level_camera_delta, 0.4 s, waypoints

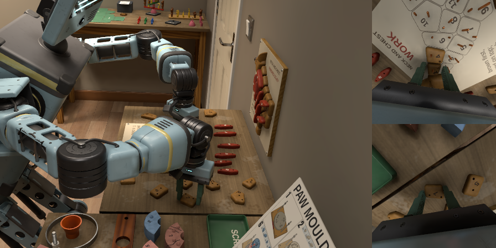R 48 678 837, -1 100 0, -95 -1 30, 44. L 20 653 1131, 0 100 0, -68 0 74, 40. Camera 695, 3 47 88, 100 -6 0

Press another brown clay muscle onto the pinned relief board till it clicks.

R500500500500500500490 L502486502
